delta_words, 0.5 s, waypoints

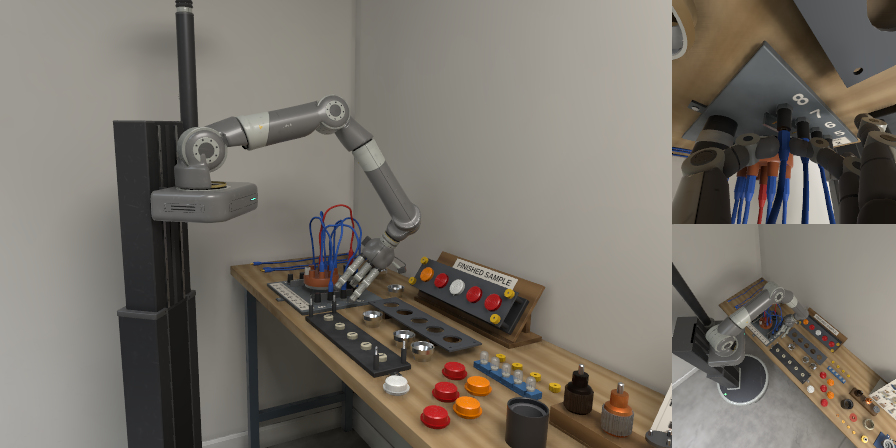R 66 506 1650, -56 81 19, -32 0 -95, 8, tips 0 -17 157, 30 100 175, 0 15 159, -30 95 176. Base. Camera 558, 0 18 98, 100 -1 0

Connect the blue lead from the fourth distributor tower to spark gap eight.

R left 1 down 14 tipaway 0 close 8t500518489i500500500m500471480r500500500 B500500500
